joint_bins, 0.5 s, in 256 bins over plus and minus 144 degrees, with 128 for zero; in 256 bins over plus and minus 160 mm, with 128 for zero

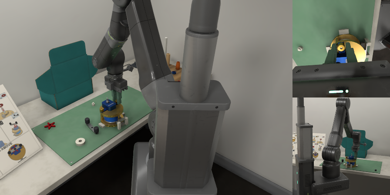R joints -41 35 102 0 42 -96, 413 223 88, 0 0 -100, -68 -73 0, 21. Torso joints 419. Base. Camera -548 95 703, 85 -1 -53, 0 -100 2

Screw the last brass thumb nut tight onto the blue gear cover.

128 128 128 128 128 107 17 128 128 128 128
